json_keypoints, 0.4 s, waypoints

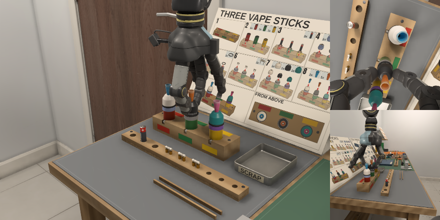R 670 206 106, 1 0 -100, 94 35 1, 26, tips 0 -26 176, 30 105 171, 0 24 178, -30 105 171. Camera 145 -393 448, 54 73 -42, 79 -61 -3
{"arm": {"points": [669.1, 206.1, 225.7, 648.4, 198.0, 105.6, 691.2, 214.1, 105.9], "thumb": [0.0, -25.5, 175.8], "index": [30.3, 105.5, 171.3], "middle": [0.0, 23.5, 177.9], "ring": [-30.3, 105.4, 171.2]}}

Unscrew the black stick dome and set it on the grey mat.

{"arm": {"points": [669.4, 205.9, 226.4, 662.2, 192.8, 106.3, 678.1, 219.3, 106.4], "thumb": [0.0, -17.8, 173.5], "index": [30.3, 99.8, 174.2], "middle": [0.0, 10.2, 173.7], "ring": [-30.3, 98.6, 175.4]}}
